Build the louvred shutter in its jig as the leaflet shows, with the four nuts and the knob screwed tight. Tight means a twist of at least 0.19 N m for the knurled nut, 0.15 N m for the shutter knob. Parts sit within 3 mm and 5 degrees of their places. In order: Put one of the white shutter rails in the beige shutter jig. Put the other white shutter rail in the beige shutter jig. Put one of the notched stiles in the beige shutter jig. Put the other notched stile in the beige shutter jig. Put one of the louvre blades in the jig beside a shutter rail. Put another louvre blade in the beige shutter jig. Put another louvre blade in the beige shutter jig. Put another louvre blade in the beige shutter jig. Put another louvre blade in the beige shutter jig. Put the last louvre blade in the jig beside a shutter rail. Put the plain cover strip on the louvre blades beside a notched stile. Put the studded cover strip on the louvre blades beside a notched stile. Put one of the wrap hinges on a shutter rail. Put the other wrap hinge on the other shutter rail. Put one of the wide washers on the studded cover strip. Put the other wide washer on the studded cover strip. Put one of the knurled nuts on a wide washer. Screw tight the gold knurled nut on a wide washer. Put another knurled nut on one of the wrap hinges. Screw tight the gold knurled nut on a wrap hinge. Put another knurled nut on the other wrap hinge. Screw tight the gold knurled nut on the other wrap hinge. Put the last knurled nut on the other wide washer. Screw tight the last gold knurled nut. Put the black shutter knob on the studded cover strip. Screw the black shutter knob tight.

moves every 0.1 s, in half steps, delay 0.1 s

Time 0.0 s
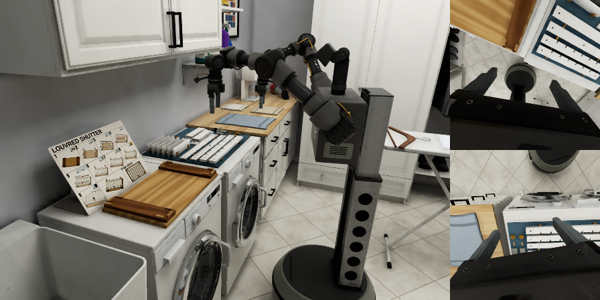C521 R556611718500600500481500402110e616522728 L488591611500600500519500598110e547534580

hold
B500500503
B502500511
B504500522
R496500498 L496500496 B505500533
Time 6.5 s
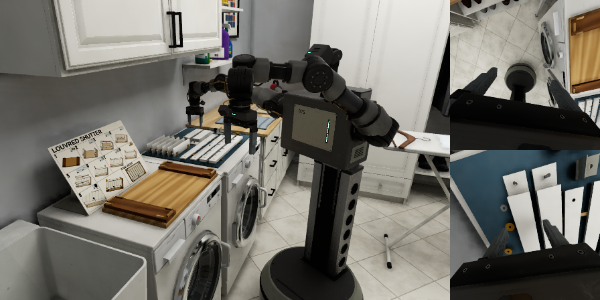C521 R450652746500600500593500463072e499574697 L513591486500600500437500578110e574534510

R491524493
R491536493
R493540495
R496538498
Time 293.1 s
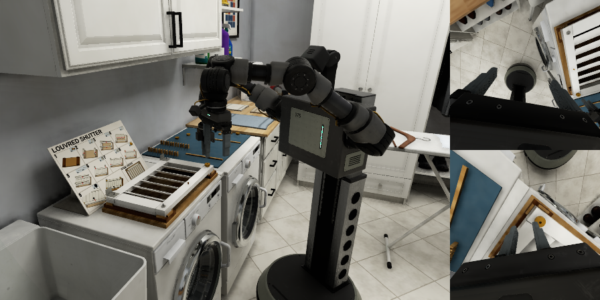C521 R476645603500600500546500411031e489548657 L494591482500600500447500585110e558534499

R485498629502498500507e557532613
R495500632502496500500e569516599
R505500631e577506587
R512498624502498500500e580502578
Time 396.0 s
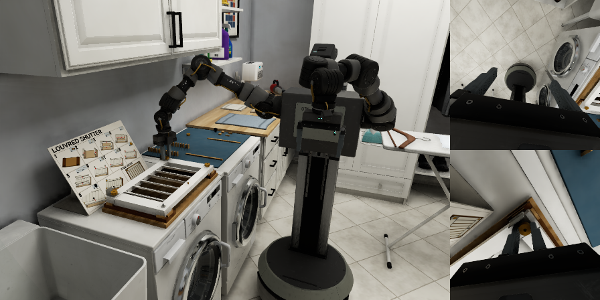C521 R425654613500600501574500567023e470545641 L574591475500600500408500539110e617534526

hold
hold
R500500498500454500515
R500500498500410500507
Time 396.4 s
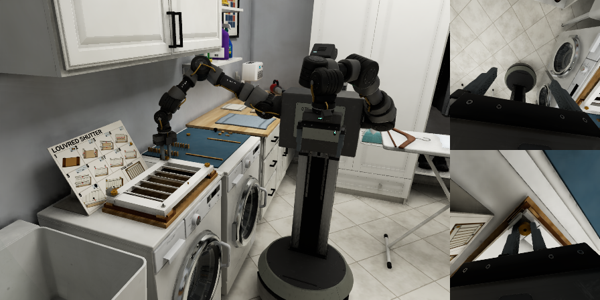C521 R425654613500600501580500560023e470546641 L574591475500600500408500539110e617534526

R500500498500386500500e510478465
R500500500500386500500
R500500502500386500500
R500500502500400500483
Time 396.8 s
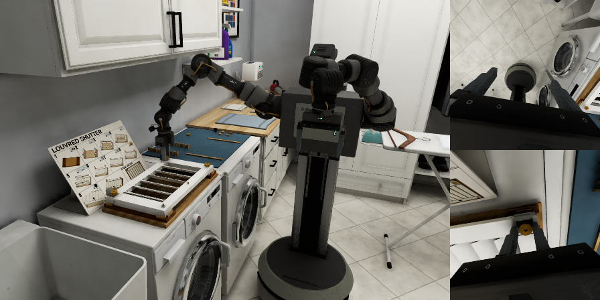C521 R425654613500600501522499598030e471542635 L574591475500600500408500539110e617534526

R502498500500468500500
R500498498498540500500
R500498498498580500500e495508524
R500498500500590500500
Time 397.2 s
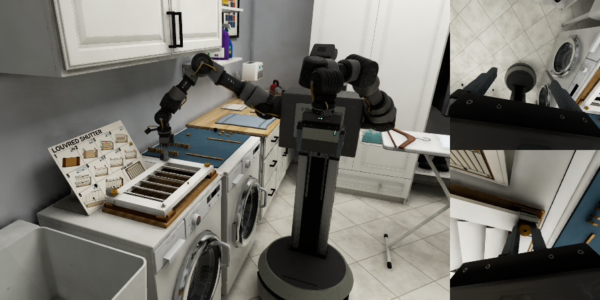C521 R425654613500600501494499600023e471541633 L574591475500600500408500539110e617534526

R500498500500592500500
R500498498500586500500
R500498498500556500500
hold
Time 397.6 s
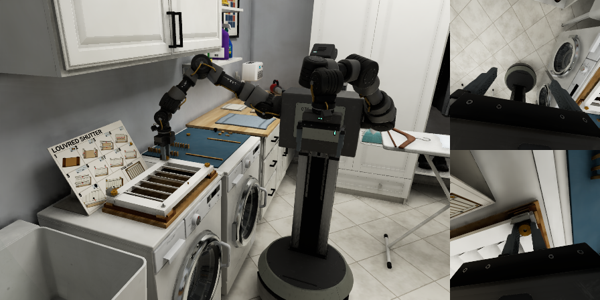C521 R425654613500600500553500585023e470544638 L574591475500600500408500539110e617534526

R500498498500506500500
hold
hold
R500498498500502500515
R500498498500502500508
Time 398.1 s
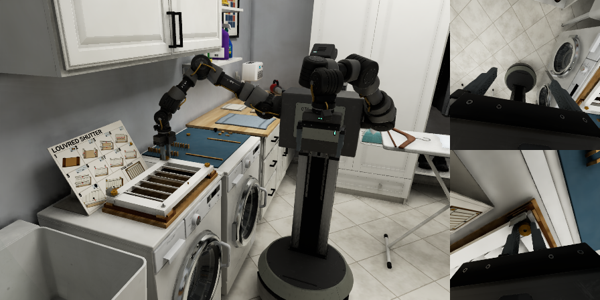C521 R425654613500600500561500579023e470545639 L574591475500600500408500539110e617534526

hold
hold
R502488500
R502468502
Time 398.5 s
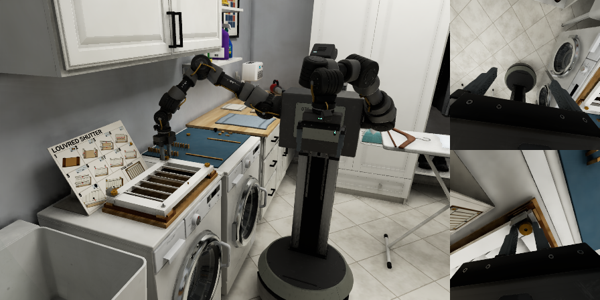C521 R425654613500600500561500579031e470544639 L574591475500600500408500539110e617534526

R502458514500504500500
R504462537500508500500
R506474567500514500500
R509486594500516500500e524482557
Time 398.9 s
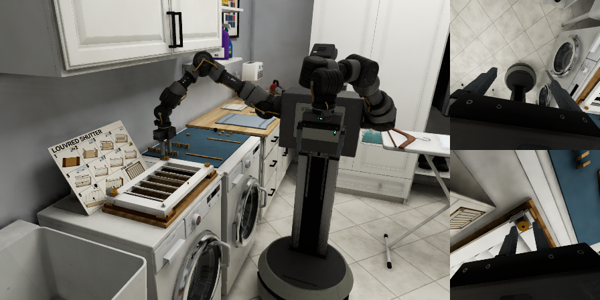C521 R426647616500600500564500577031e473540642 L574591475500600500408500539110e617534526

R511494614500518500500e527484563
R512496626500518500500
R511498632500520500507
R513500636502522500500
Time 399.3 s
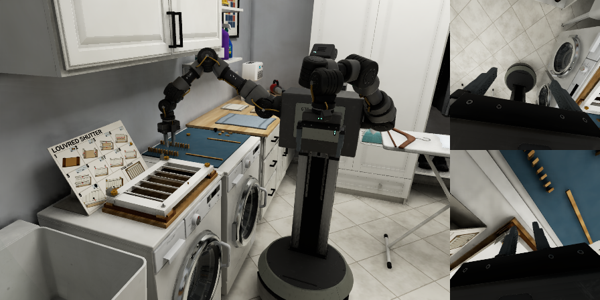C521 R427645638500600500573500569031e478537655 L574591475500600500408500539110e617534526

R513500636502524500500
R513498636502524500500
R513498636500524500500
R513498634500524500500
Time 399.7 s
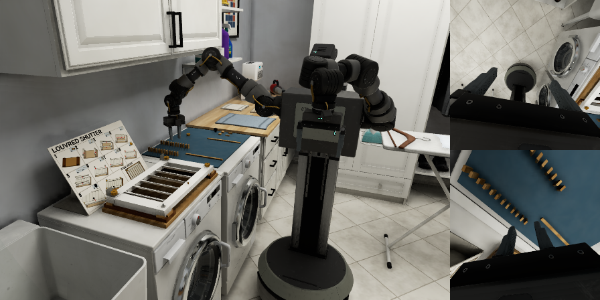C521 R430645666500600500583500556038e484537669 L574591475500600500408500539110e617534526

R513500636502526500500
R513500636502526500500
R513500636502524500500
R513498636500524500500
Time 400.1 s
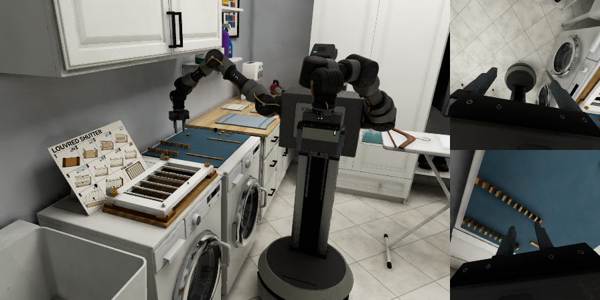C521 R433645694500600500592500540038e489540679 L574591475500600500408500539110e617534526

R513498636500524500500
R513500634502524500500
R511504632502522500500
R510514626502522500500
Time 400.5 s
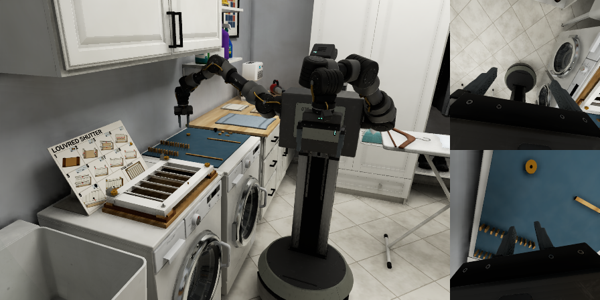C521 R436645721500600500597500524038e490549688 L574591475500600500408500539110e617534526

R508528608502520500500
R507542581502518500500
R504548551502514500500
R501548524
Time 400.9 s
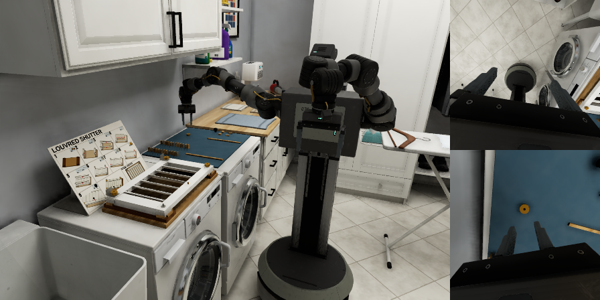C521 R438650744500600500599500510038e489565695 L574590476500600500408500539110e617534526

R499536508
hold
hold
hold
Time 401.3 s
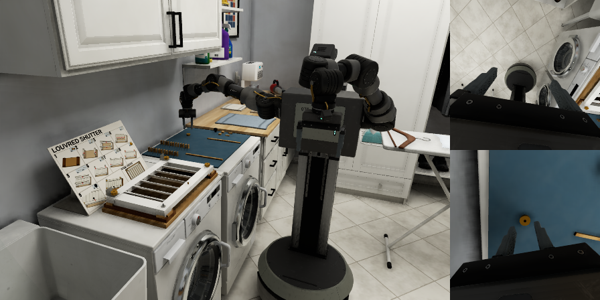C521 R438657747500600500600500507038e487573697 L574591475500600500408500539110e617534526

hold
hold
R502516500
R502532500
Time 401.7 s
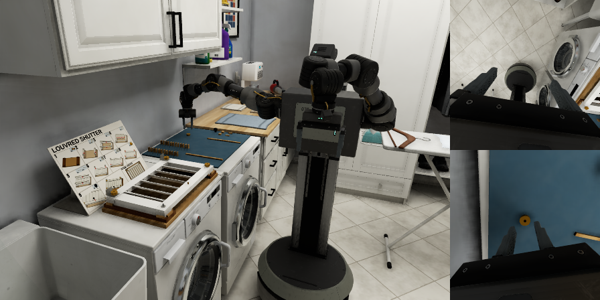C521 R438657747500600501600500507038e487572697 L574591475500600500408500539110e617534526

R500540500
R500538502
R500530500
R500522500
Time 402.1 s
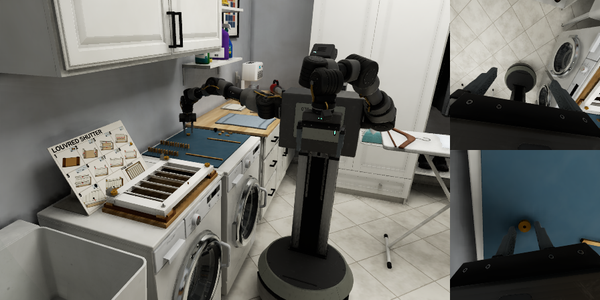C521 R438665747500600500600500507038e487578697 L574591475500600500408500539110e617534526

hold
hold
hold
R502500500500500500479
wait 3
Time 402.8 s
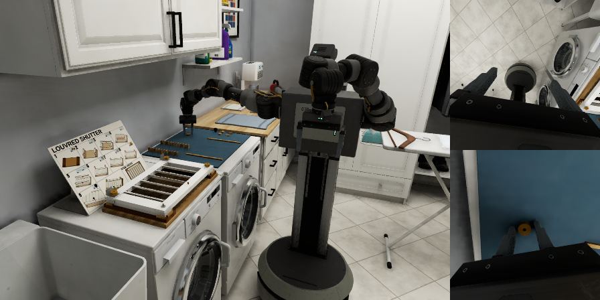C521 R438668747500600500600500507038e487580698 L574591475500600500408500539110e617534526

hold
hold
hold
hold
hold
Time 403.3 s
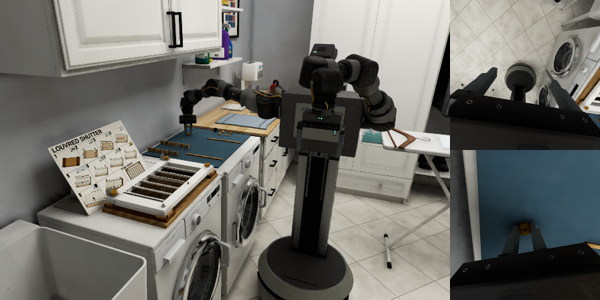C521 R438667747500600500600500507023e487580697 L574591475500600500408500539110e617534526

R500498500500500500493
R500498500500500500504
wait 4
R500476500
R500450500
R502422500
R502410498
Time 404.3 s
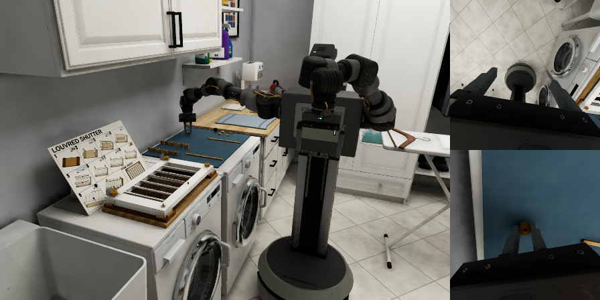C521 R438663747500600501600500507023e487577697 L574591476500600500408500539110e617534526

R502408498
R500420498
R500452500
R500482500
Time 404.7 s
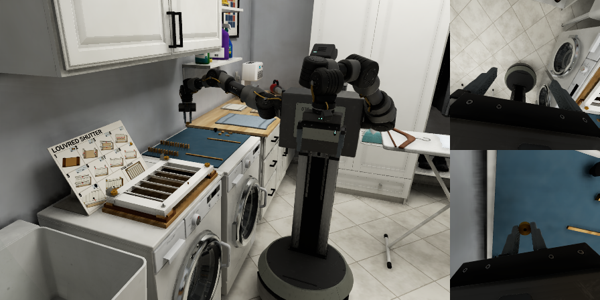C521 R438645747500600501600500507023e488565695 L574591475500600500408500539110e617534526

hold
hold
B504500500
B514500500
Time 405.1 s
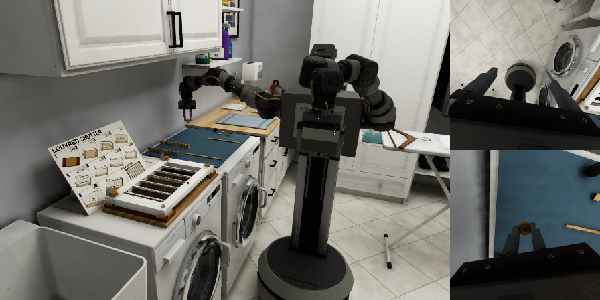C521 R438643747500600500600500507023e489564695 L574591476500600500408500539110e617534526

B528500500
B542500500
B553500499
B560500499
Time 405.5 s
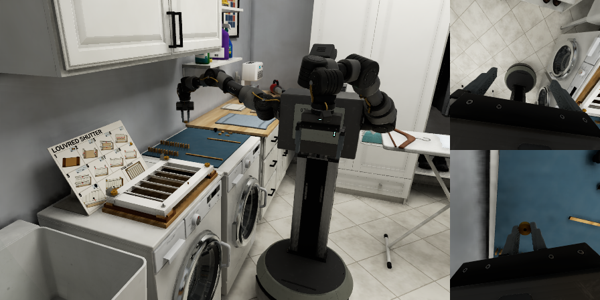C521 R434643738500600500600500507023e484564685 L571590467500600499408500539110e613534517

B562500499
B560500500
B555500500
B545500500
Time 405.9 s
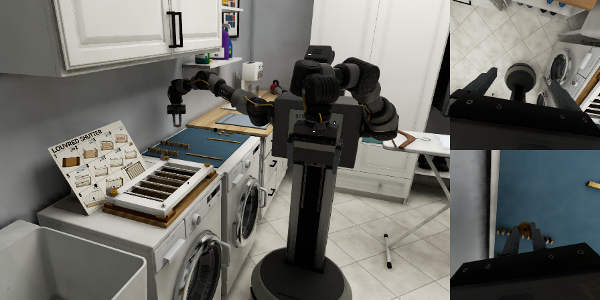C521 R424643714500600501600500507023e475564662 L560591442500600500408500539110e603534494

B533500500
B517500500
hold
hold
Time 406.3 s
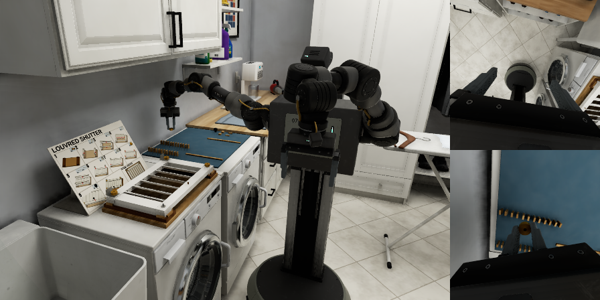C521 R418643700500600501600500507023e469564649 L554591428500600501408500539110e598534480

hold
hold
hold
hold
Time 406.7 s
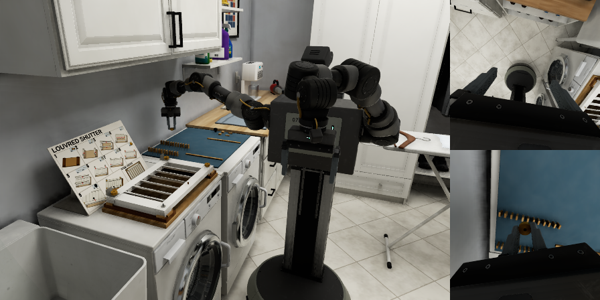C521 R419643702500600500600500507023e469564649 L555590430500600500408500539110e598534481

hold
hold
hold
hold
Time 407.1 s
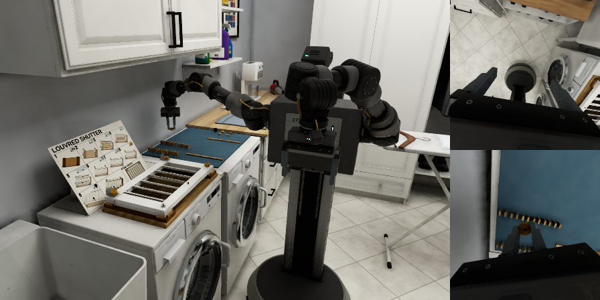C521 R418643701500600500600500507023e469564649 L555590430500600500408500539110e598534481

R503498478500486500500
R505500458500472500500
R509498439500458500500
R511498423500450500500
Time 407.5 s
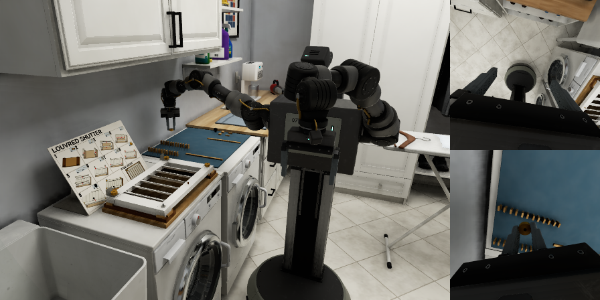C521 R419643697500600501599500516023e470560648 L555591430500600500408500539110e598534481

R511496405500438500500
R510498392498430500500
R513498385498424500500
R513500383498422500500
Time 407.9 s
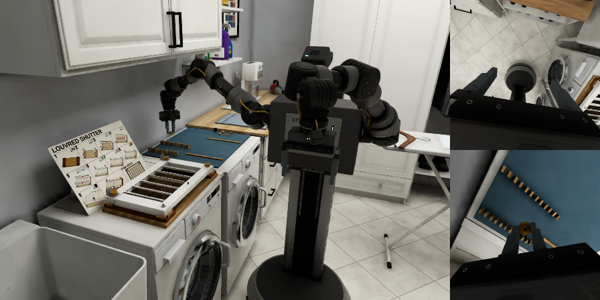C521 R420643679500600501583500555023e473545642 L555591430500600500408500539110e598534481

R514500381498420500500
R514500381498420498500
R513498383500420500500
R514498381500420500500
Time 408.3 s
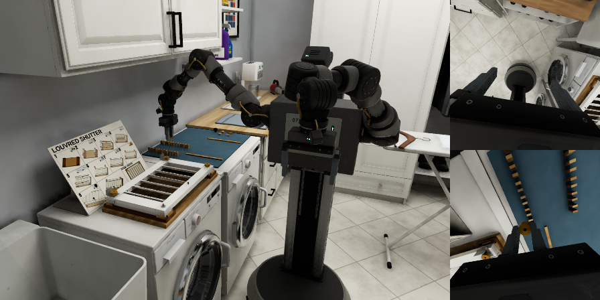C521 R423643655500600500541500591023e473534630 L555591430500600500408500539110e598534481

R513498383498422500500
R514500381498422498500
R511500383500420500500
R511500383500420500500
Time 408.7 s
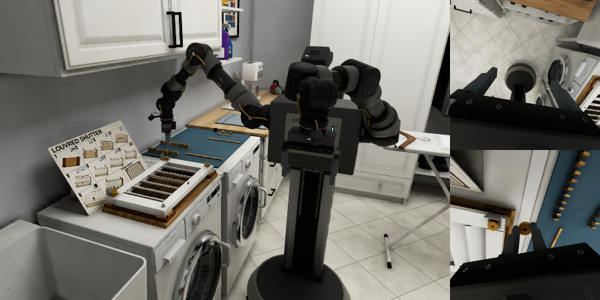C521 R425643631500600500486500599023e471527616 L555591430500600500408500539110e598534481

R513498383498420500500
R514498381498422498500
R514498381498422500500
R514500381500420500500e496492449
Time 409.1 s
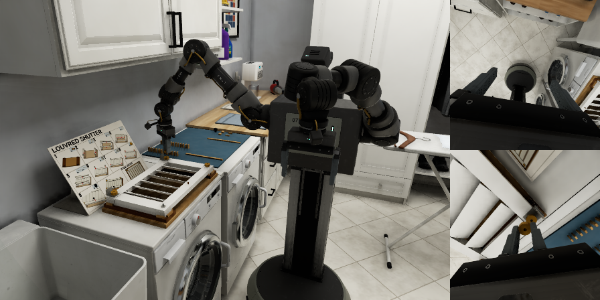C521 R428643607500600500435500576023e469523602 L555591430500600500408500539110e598534481

R513500383500422500500e496502483
R513500385500422500500e489512509
R513500385498422500500e480524516
R511498383498420500500e469532508
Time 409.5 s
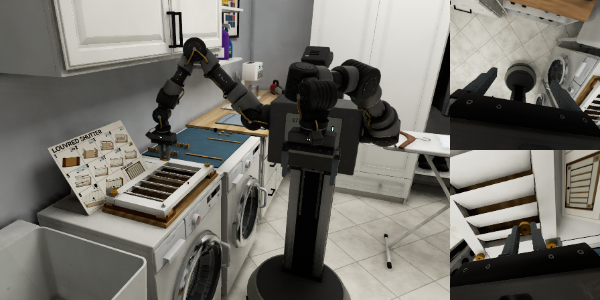C521 R430644583500600501404500529023e468523597 L555591429500600500408500539110e598534481

R511498383500422500500e465536490
R512498381500420500500e466532464
R514500381500422500500e473524440
R514500381498422500500e476524433
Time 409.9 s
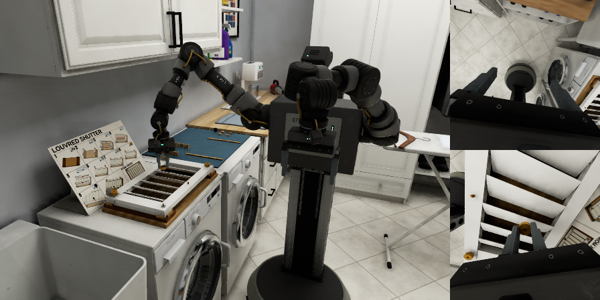C521 R432643559500600500404500473023e462529594 L555591430500600500408500539110e598534481

R514500381498420500500e480524425
R513498383498420500500e483526424
R512498381500424500500e487528420
R512500379500428500500e490530414
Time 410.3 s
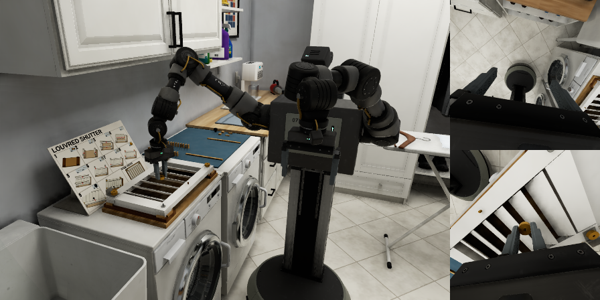C521 R435643534500600500433500426023e458533579 L555591430500600500408500539110e598534481

R513504385498432500500e496532415
R512506393498436500500e504526416
R510510417498444500500e508520426
R507512440498452500500e513512441
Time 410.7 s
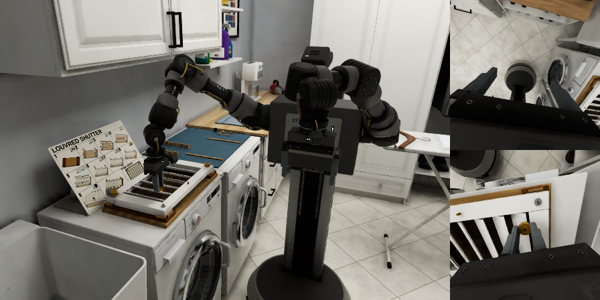C521 R437644511500600501476501403023e457539561 L555591429500600500408500539110e598534481

R504516464498466500500e509510461
R503516478500480500500e503512474
R501510490
R500504498500498502500
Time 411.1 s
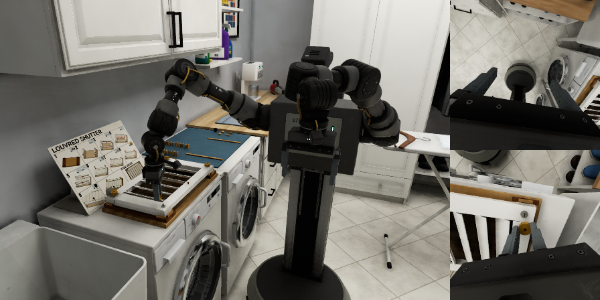C521 R438647501501600500501500400023e458542552 L555591430500600500408500539110e598534481

hold
hold
hold
hold
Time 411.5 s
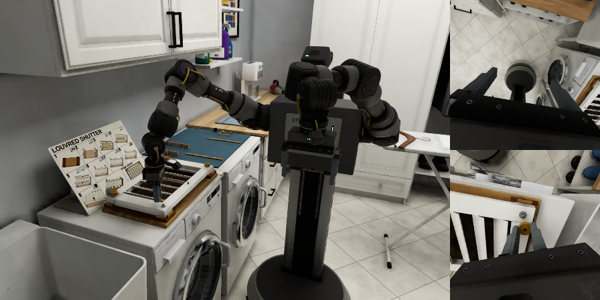C521 R438648501500600500502500400023e458542551 L555591430500600500408500539110e598534481

R512502499
R524504501
R524508501
R516512502e492512503
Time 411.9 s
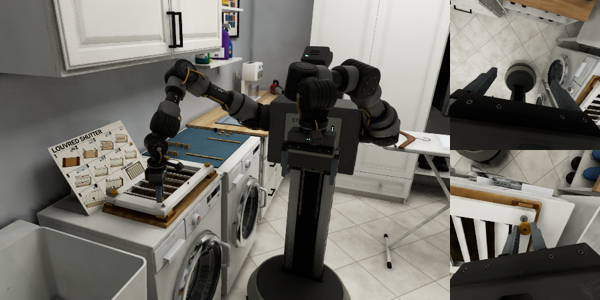C521 R441649501500600500502500400023e459542551 L555591430500600500408500539110e598534481

R508514501e487518505
R502512500e487516505
R500510500e492510501
R502508500
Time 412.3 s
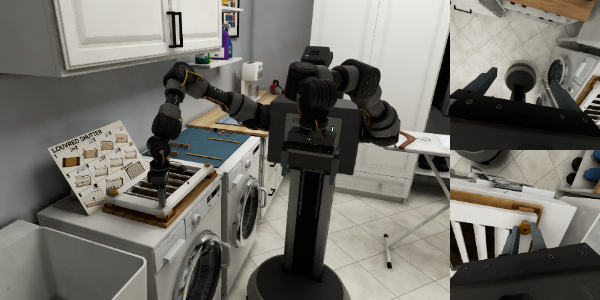C521 R443651501500600500502500400023e457544552 L555591430500600500408500539110e598534481

R500508500
R500508500
hold
hold
